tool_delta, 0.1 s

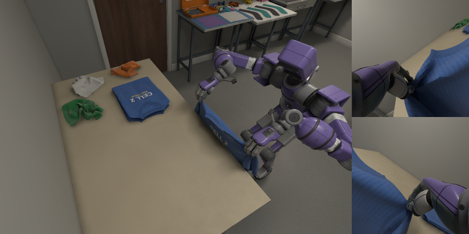R 160 760 853, -27 95 -16, -83 -31 -46, 0, tips 16 47 121, 19 58 126, 3 54 124, -13 50 122. L 346 760 514, -27 95 -15, 83 31 46, 0, tips 16 -47 121, 24 -58 126, 4 -54 124, -13 -49 121. Base. Camera 1697, 1 73 69, 100 -2 0

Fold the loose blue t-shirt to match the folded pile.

R500499499500500500500t504528483i501475489m501490495r501500500 L500500499t504472483i495525488m501509495r500500500 B514500500
